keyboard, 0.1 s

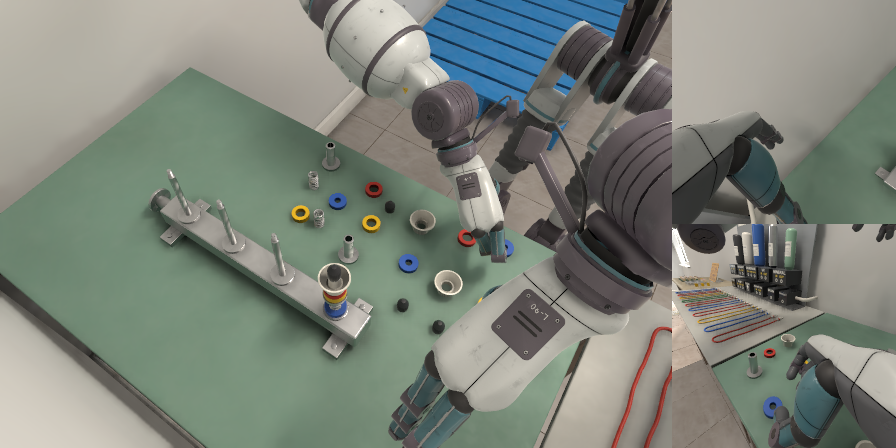R 278 745 463, 46 88 -4, -9 0 -100, 29, tips 23 23 136, 24 92 135, 8 54 93. L 111 472 132, 0 100 0, 77 0 64, 119, tips 21 13 152, 30 -130 154, 6 -130 154. Base. Camera 794, -1 83 55, 100 2 0

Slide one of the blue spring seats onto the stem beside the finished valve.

R> d6 f8 s1 x5
